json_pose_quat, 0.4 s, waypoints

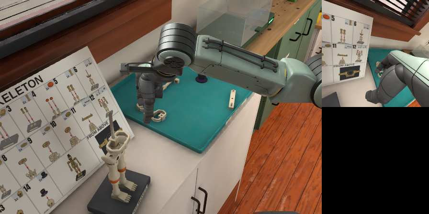R 527 170 162, 6 14 -99, 67 -74 -7, 40, tips 19 16 149, 20 97 150, 8 52 90, -14 48 79. Camera 165 718 694, 38 -68 -63, -87 -49 0
{"arm": {"position": [0.527, 0.170, 0.162], "rotation": [0.056, -0.930, -0.359, -0.055], "gripper": 0.040, "thumb": [0.019, 0.016, 0.149], "index": [0.020, 0.097, 0.150], "middle": [0.008, 0.052, 0.090], "ring": [-0.014, 0.048, 0.079]}}

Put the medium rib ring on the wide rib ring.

{"arm": {"position": [0.543, 0.104, 0.115], "rotation": [0.028, -0.988, -0.147, -0.025], "thumb": [0.019, 0.015, 0.149], "middle": [0.008, 0.053, 0.089], "ring": [-0.014, 0.048, 0.080]}}
